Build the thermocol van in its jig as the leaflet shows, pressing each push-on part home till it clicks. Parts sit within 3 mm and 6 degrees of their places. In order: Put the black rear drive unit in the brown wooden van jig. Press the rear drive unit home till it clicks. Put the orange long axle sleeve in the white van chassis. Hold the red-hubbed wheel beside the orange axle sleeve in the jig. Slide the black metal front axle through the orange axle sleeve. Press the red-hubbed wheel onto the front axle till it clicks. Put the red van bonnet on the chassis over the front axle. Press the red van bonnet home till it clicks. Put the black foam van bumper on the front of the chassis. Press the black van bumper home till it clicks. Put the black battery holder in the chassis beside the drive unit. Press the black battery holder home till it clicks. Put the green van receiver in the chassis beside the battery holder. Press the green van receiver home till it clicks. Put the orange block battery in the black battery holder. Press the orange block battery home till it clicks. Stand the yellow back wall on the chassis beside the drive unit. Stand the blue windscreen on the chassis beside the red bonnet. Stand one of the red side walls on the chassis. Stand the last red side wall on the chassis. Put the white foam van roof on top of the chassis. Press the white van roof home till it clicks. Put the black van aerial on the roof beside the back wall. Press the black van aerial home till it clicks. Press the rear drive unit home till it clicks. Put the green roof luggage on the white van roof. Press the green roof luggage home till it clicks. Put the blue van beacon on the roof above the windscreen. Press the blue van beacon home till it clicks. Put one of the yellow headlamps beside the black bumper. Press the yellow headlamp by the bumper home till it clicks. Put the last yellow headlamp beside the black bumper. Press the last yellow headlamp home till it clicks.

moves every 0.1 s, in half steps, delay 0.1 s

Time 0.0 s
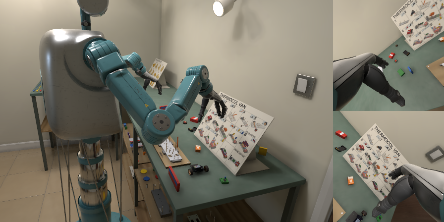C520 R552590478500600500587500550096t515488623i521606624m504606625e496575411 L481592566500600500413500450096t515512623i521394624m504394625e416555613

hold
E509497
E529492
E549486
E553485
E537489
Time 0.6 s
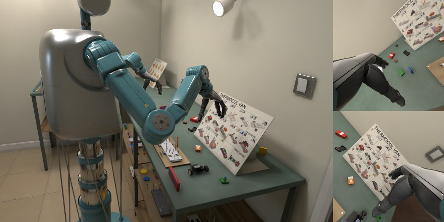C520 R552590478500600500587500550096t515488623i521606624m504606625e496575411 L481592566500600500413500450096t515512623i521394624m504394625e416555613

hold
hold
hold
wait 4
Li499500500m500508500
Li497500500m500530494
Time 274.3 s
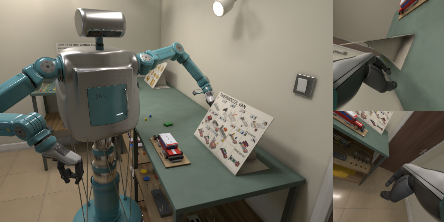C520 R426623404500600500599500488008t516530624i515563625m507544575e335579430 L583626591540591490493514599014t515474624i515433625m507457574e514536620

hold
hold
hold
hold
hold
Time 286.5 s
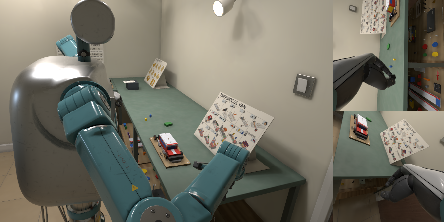C520 R552623394500600500544500590008t516530624i515563625m507544575e498579317 L425623601519582554404505526001t515465624i516442625m507455563e375527544

L545494473500506500500
L572492469500510500500
L591490474499512497500
L600492479499512497500
L599494481499512497500
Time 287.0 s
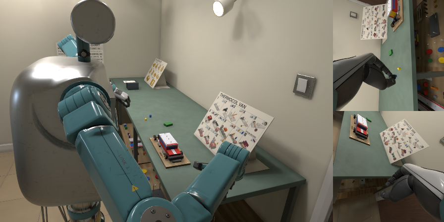C520 R552623394500600500544500590008t516530624i515563625m507544575e498579317 L444621594524582552406506535001t515465624i516442625m507455563e378528547

L599496474499514497500
L596496467501514498500
L591496455500512500500
L584498446498512499500
L575500432499512497500i502509497
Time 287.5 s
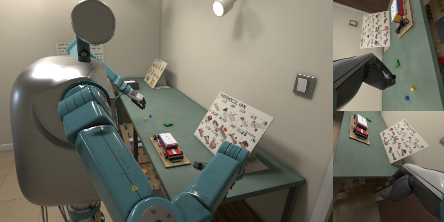C520 R552623394500600500544500590008t516530624i515563625m507544575e498579317 L471620582532582548412507546001t515465624i516442625m507455563e386532552

L570500424499512497500
L561500419501514498500
L554502415501514498500
L548502408499512497500
L544502407499512497500
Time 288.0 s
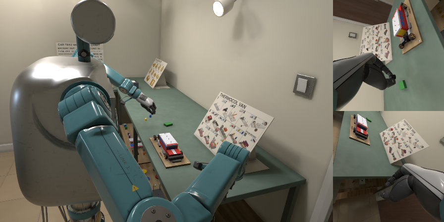C520 R552623394500600500544500590008t516530624i515563625m507544575e498579317 L485621561538582544417508555001t515465624i517442625m507455563e388543555

L542504406498514499500
L540506406498514499500
L536508405498512499500
L536508405499512497500
L536512405498514499500
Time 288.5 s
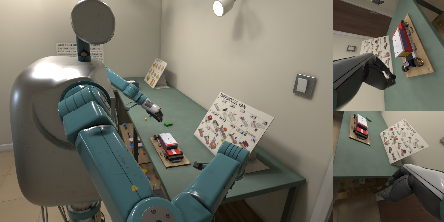C520 R552623394500600500544500590008t516530624i515563625m507544575e498579317 L496622535543581539424510565001t515465624i517442625m507455563e399552559

L537516409498514499500
L532516430498510499500
L524514453498506499500
L512510477
hold
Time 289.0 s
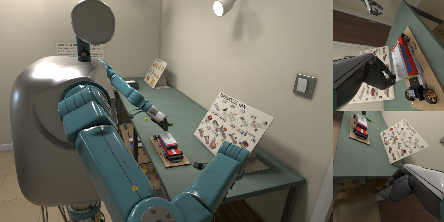C520 R552623394500600500544500590008t516530624i515563625m507544575e498579317 L503626519546582534429511570001t515465624i517442625m507455563e412559560

hold
hold
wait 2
L500502500498500499500
L500506500496500501500
L499508502
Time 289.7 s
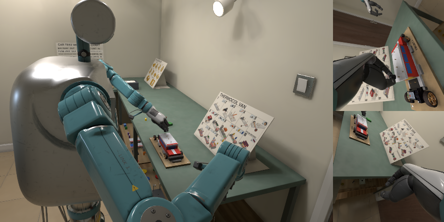C520 R552623394500600500544500590008t516530624i515563625m507544575e498579317 L503626519546582533430512570001t515465624i517442625m507455563e412559560

L499508502
L498506499
L499506497
L501506498
L502506501
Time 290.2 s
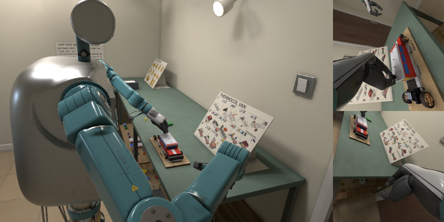C520 R552623394500600500544500590008t516530624i515563625m507544575e498579317 L503628519546583532429512570001t515465624i517442625m507455563e413559560

L500506500
Lt502492498
L500502500
hold
hold
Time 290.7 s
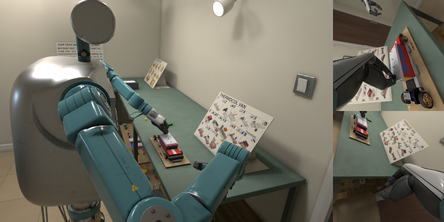C520 R552623394500600500544500590008t516530624i515563625m507544575e498579317 L503629519546583532429512570001t516465624i517442625m507455563e413560560

hold
hold
Lt501496499i500504499
L498500499t501500500i500501500
Lt500501500i500499500
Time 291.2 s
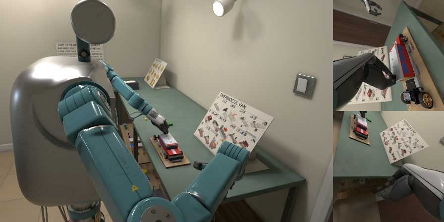C520 R552623394500600500544500590008t516530624i515563625m507544575e498579317 L503629519546583532429512570002t516466624i516442626m507455563e413560560

Lt500502500i500499500
Lt500502500i500498500
Lt500503500i500497500
hold
Lm500500502
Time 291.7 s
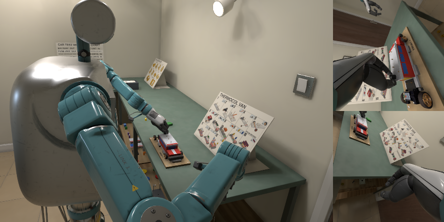C520 R552623394500600500544500590008t516530624i515563625m507544575e498579317 L503629519546583532429512570007t516469625i516439626m507455563e413560560

Li499498500m500501507
Lm500500506
Lt499500500m500500503
L499500497m499502504
L499496496503500503500m499502504
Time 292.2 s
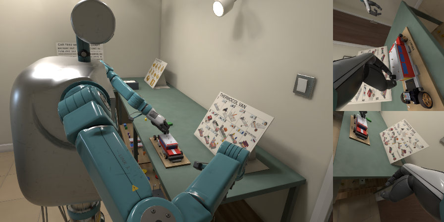C520 R552623394500600500544500590008t516530624i515563625m507544575e498579317 L503629518546583532429512570009t515470625i516437626m507456569e413560560

L499490496509502511500m499500505
L501488496514502515500m500500502
L501488498514500515500m500499501
L499492497509500511500m500499501
Lm500499501
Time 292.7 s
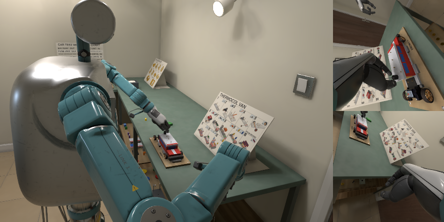C520 R552623394500600500544500590008t516530624i515563625m507544575e498579317 L502627518537584540430497571008t515470625i516436626m506457573e417559561

hold
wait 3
Lt500494500i500506500
hold
Lt500494500i500506500
Lt501497499i501504499
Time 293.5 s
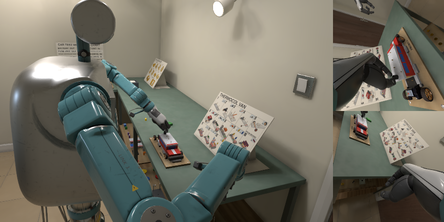C520 R552623394500600500544500590008t516530624i515563625m507544575e498579317 L502627518537584540430497571001t515465625i516442626m506456574e418559561

Lt501493498i501508498m500500498
Lt500499500i500501500m500501500
Lt500501500
Lt500498499i500503499m500500499
Lt500496498i501505498m500500497
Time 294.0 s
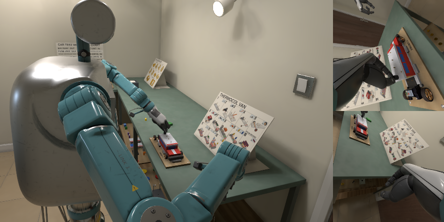C520 R552623394500600500544500590008t516530624i515563625m507544575e498579317 L502627518537584540430497571000t515463624i516444626m506457574e418559561

Lt500496499
Lm500500497
L500504500t501495499i501505499m500500497
L500508500m500500497
L497512501m500500497
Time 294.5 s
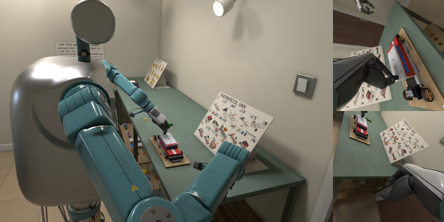C520 R552623394500600500544500590008t516530624i515563625m507544575e498579317 L502627518538583540430497571000t515461624i517446625m506457569e418559561

L497514501m500500497
L499514502t501497500i500503499m500499498
L499514504t502498500i500502499
L497516503t502499500i500501499m500500501
Lt503500500m500500502
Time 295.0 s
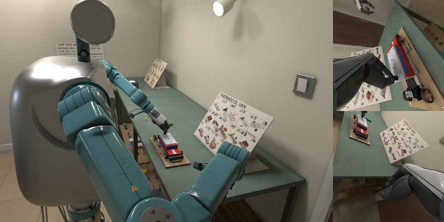C520 R552623394500600500544500590008t516530624i515563625m507544575e498579317 L502627517538583540430498571000t513461624i516445625m506456566e418559560

Lt503501500i500501500m500501503
L499514504i500501500m500500503
Lt504499500i500503499
Lt504498500m500499500
Lm500500499
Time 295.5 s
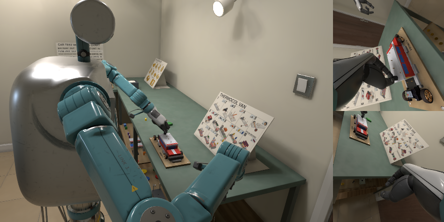C520 R552623394500600500544500590008t516530624i515563625m507544575e498579317 L502628517538583540430498571000t513461623i516445625m506456570e418560560

Lt505496499i501505498m500500498
Lm500500497
L499516504t505496499m500500497
L499518504
L497518503
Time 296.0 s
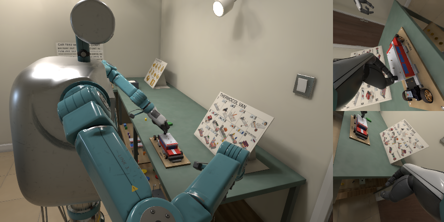C520 R552623394500600500544500590008t516530624i515563625m507544575e498579317 L502628517538583541430498571000t513461623i516445625m506456566e418560560

L496520505t503496499i501505499
hold
Lt503496499
hold
L498520506
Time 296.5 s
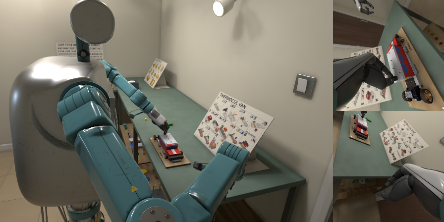C520 R552623394500600500544500590008t516530624i515563625m507544575e498579317 L502628517538583540430498571000t512461623i516445625m506456566e418560560

hold
hold
hold
hold
L498522506m500500499
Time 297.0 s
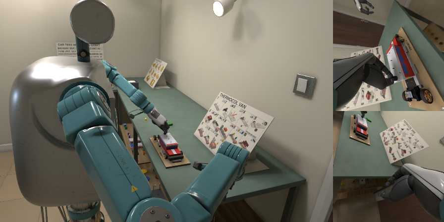C520 R552623394500600500544500590008t516530624i515563625m507544575e498579317 L502628517539583540430498571000t512461623i516445625m506456566e418560560

L498524506
hold
hold
L496524505
hold
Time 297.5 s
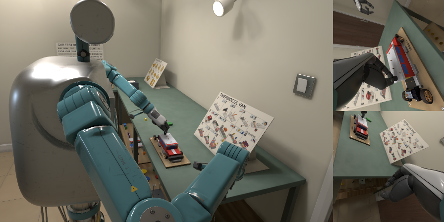C520 R552623394500600500544500590008t516530624i515563625m507544575e498579317 L502628517539583541430498571000t511462623i516446625m506456565e418560560

hold
hold
L497526508
L497528508
hold
hold
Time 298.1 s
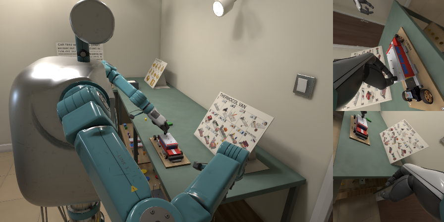C520 R552623394500600500544500590008t516530624i515563625m507544575e498579317 L502628517539583541430498571000t511462623i516445625m506456565e418560560

L496528505
hold
hold
L497528508
L497526508
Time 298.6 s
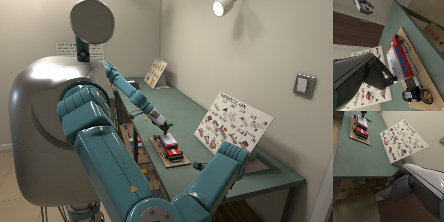C520 R552623394500600500544500590008t516530624i515563625m507544575e498579317 L502628517539583541430498571000t511462623i516445625m506456565e418560560

L497522508
L497520508
L497518508
hold
L497518508
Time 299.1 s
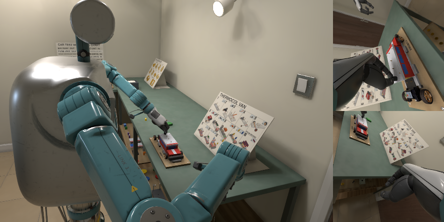C520 R552623394500600500544500590008t516530624i515563625m507544575e498579317 L502628517539583540430498571000t511462623i516445625m506456565e418560560

hold
hold
hold
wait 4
L496518507
hold
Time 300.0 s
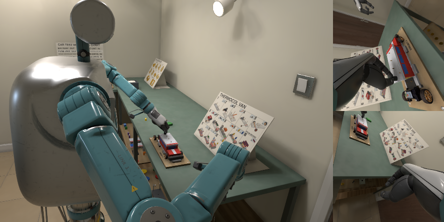C520 R552623394500600500544500590008t516530624i515563625m507544575e498579317 L502628517539583540430498571000t511461623i516445625m506456565e417560560

hold
L495518509
hold
hold
hold
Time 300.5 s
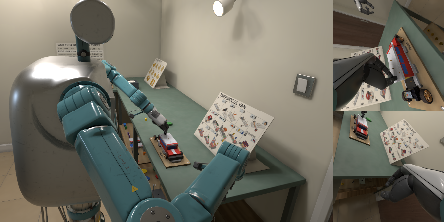C520 R552623394500600500544500590008t516530624i515563625m507544575e498579317 L502628518539583540430498571000t512461623i516445625m506456565e417560560

L497520509i501506498
hold
hold
L498494506t503497500i501504499
L496486507t500499500i500501500
L492486499t499501500i500499500
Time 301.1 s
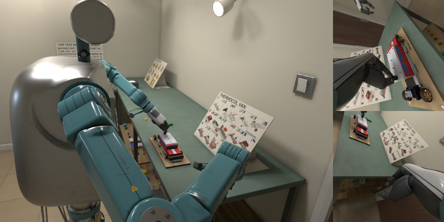C520 R552623394500600500544500590008t516530624i515563625m507544575e498579317 L502627518537584540430497571000t514461623i516445625m506456565e416559561

L485486487499500502500t498502500i500498500
L494486485493492508500t499504500i500497500
L507486492487484515500t501508500i499492500m500500502
L516486495482482517500t502513501i499487500m500502504
L516486495478480520500t502517501i499484500m500502505
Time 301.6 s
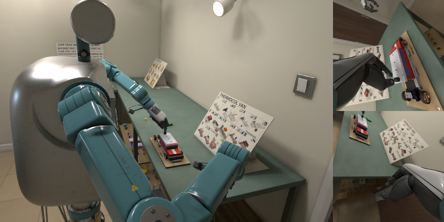C520 R552623394500600500544500590008t516530624i515563625m507544575e498579317 L502623516524591534423496563009t513470624i516435625m506457568e419558561

L514484496478478520500t502512501m500502504
L515484501478476520500t501507500m500500502
L514488503477476520500t501503500m500498504
L511490504477476520500
L511492506477476518500
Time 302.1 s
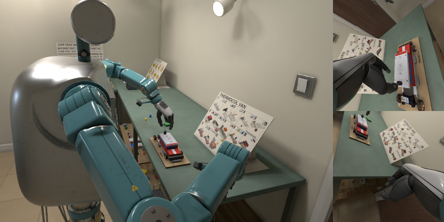C520 R552623394500600500544500590008t516530624i515563625m507544575e498579317 L504620515502598519413493548024t515480624i515426625m506457573e425556561

L509494509477476518500
L505498516478476516500
L501504522477474513500
L499512527478472509500
L499518529479470506500
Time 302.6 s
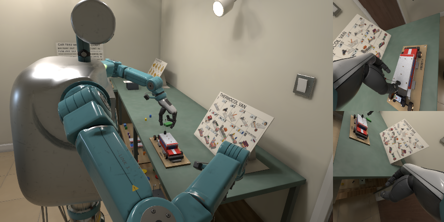C520 R552623394500600500544500590008t516530624i515563625m507544575e498579317 L505620519487599496405488528025t515481624i515426625m506456574e425556561

L499528529482468503500
L502534526485466499500
L503538522492466493500
L506538519497466491500
L509534516502466488500
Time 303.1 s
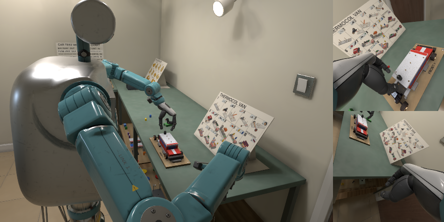C520 R552623394500600500544500590008t516530624i515563625m507544575e498579317 L506629525493598481400493499025t515481624i515426625m506456574e421558561

L510530514506470489500
L506530506503482492500e507508498
L502530501501494496500
L500528500
L500526500
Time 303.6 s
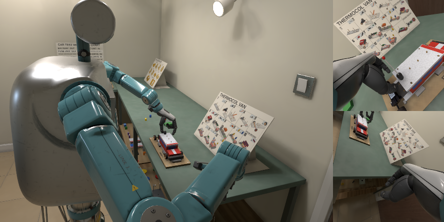C520 R552623394500600500544500590008t516530624i515563625m507544575e498579317 L507637527501598483401498484025t515481624i515426625m506456574e422561560

L500522500
L500516500
hold
hold
L500500500
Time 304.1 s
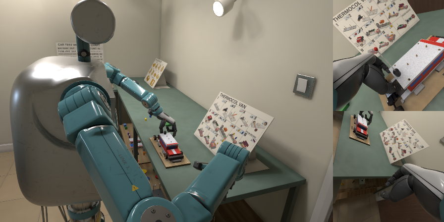C520 R552623394500600500544500590008t516530624i515563625m507544575e498579317 L507640527501599483401498484025t515481624i515426625m506456574e422563560

hold
L500502500
L500506500
L500510500
L498514499
L498516499
L497518501
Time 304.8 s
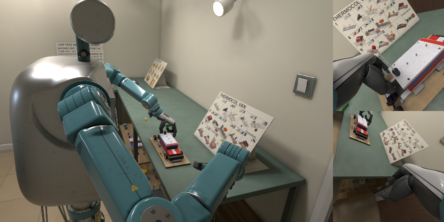C520 R552623394500600500544500590008t516530624i515563625m507544575e498579317 L508641526501599483401499484025t515481624i515426625m506456574e423563560

L497520501
hold
L496520501
hold
Lt500499501
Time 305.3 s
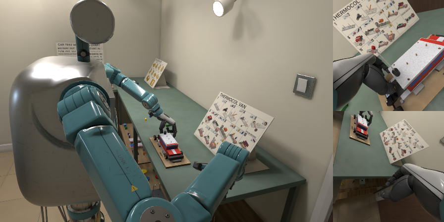C520 R552623394500600500544500590008t516530624i515563625m507544575e498579317 L508641526501599483401498485025t515481624i515426625m506456574e423563560

hold
hold
L499492502499498497500
L494484500497496497500
L482484496490490492500
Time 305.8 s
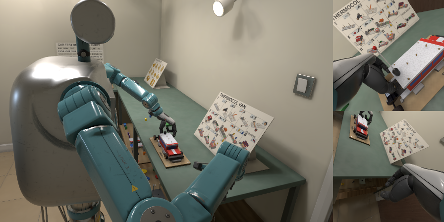C520 R552623394500600500544500590008t516530624i515563625m507544575e498579317 L507640526501598482401498483024t515480625i515426625m506456574e422563560

L465492492482484492500
L457498490478480490500
L458500488476480490500
L462502487484486492500
L468504487491494497500
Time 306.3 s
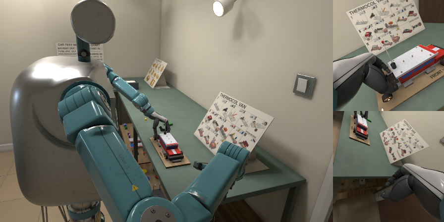C520 R552623394500600500544500590008t516530624i515563625m507544575e498579317 L497639523513593466405501468024t515480625i515426625m506456574e410560560

L482510492
L493510496498500499500
L498506499
hold
L500502500
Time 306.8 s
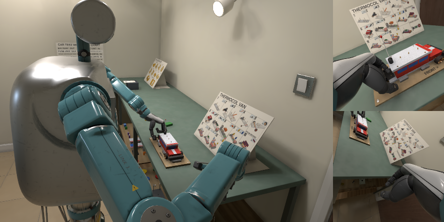C520 R552623394500600500544500590008t516530624i515563625m507544575e498579317 L495640522513592464405501467024t515480625i515426625m506456574e409560560

hold
hold
L500506500
L498512499
L498514499
L498516499
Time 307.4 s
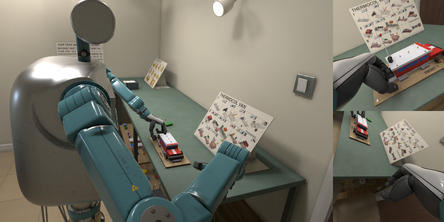C520 R552623394500600500544500590008t516530624i515563625m507544575e498579317 L495641522514592464405502468024t515480625i515426625m506456574e409561560

L498518499
L496520499
Li499498501
L494520498
Li499497501
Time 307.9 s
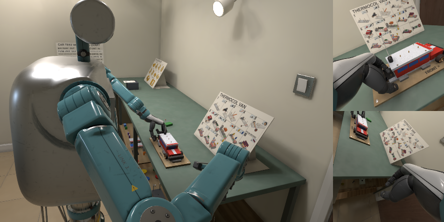C520 R552623394500600500544500590008t516530624i515563625m507544575e498579317 L495642522515592465405503468024t515480625i516427625m506456574e409561560

L494522498
hold
Li498496501
hold
hold
L492494504t500505499i498490501
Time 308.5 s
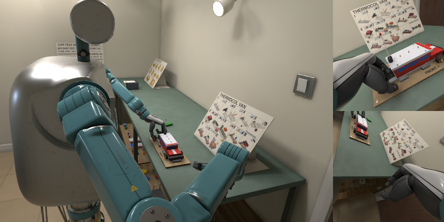C520 R552623394500600500544500590008t516530624i515563625m507544575e498579317 L495642522516592465405504468024t515480625i515427625m506456574e409561560

L492470510499496508500i498489501
L501456517501488504500i499493500
L501460523503478503500t500502500i501501500
L502474530505472504500
L506484538507468504500i501504500
